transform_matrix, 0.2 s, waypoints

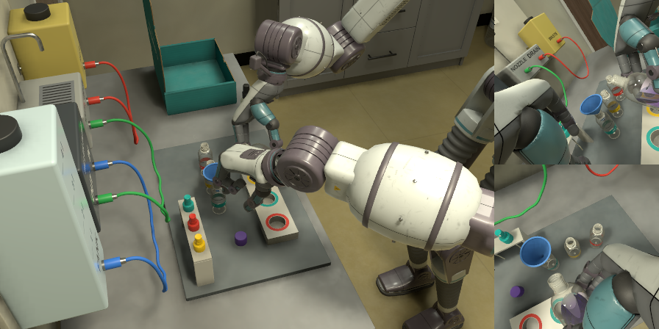R 613 19 125, -10 69 -72, 59 -54 -60, 46, tips 22 25 153, 30 91 154, 6 91 155. L 711 147 153, 16 -15 -98, -57 79 -22, 20, tips 22 -30 153, 23 -87 154, 9 -54 93. Base. Camera 890 853 901, -20 -71 -67, -96 29 -2
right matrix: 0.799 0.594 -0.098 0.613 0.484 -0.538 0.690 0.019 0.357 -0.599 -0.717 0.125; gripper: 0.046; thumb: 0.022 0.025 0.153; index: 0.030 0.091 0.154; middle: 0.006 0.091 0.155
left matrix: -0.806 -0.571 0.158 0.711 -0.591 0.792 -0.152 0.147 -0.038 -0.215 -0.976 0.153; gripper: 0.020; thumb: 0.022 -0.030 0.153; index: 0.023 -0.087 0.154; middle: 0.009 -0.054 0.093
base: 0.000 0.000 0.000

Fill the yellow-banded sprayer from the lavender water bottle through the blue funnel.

right matrix: 0.837 0.514 -0.188 0.622 0.489 -0.546 0.680 0.028 0.247 -0.661 -0.708 0.125; gripper: 0.031; thumb: 0.026 0.060 0.143; index: 0.029 0.066 0.148; middle: 0.006 0.080 0.151
left matrix: -0.826 -0.506 0.248 0.706 -0.561 0.782 -0.271 0.138 -0.057 -0.363 -0.930 0.158
